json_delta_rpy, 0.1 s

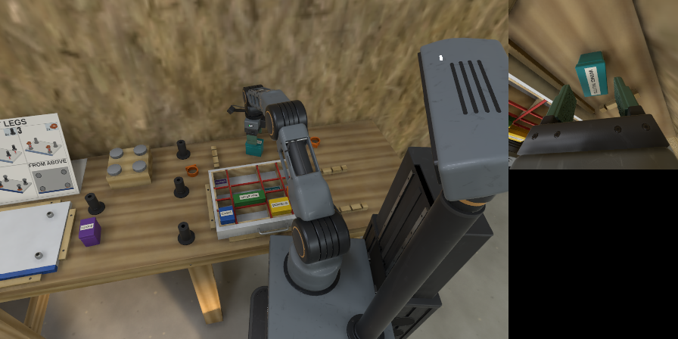R 251 -558 93, 0 0 -100, -20 -98 0, 63. Base. Camera 192 444 957, 4 -69 -73, -100 -5 -1

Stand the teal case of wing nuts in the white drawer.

{"arm": {"position": {"x": -0.1, "y": -0.1, "z": -3.0}}}
